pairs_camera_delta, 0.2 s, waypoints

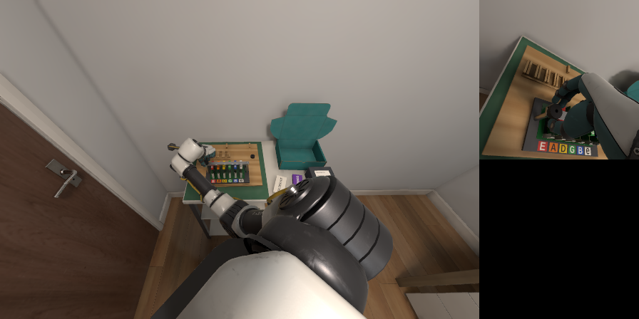R -174 10 818, 0 65 76, 22 -74 63, 27, tips 14 25 125, 24 67 125, 7 67 125, -10 42 57, -22 41 52. Base. Head -47 49. Camera 753, 0 -65 -76

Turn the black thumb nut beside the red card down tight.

position x=+1 y=+0 z=+0 rotation rx=+0.0 ry=-17.5 rz=-20.6 grip=-1 thumb thumb_x=+1 thumb_y=+1 thumb_z=+0 index index_x=+0 index_y=+0 index_z=+0 middle middle_x=+0 middle_y=+0 middle_z=+0 ring ring_x=+0 ring_y=-1 ring_z=+4 little little_x=+1 little_y=-1 little_z=+4 | base forward=+0 left=+0 turn_left=+0.0
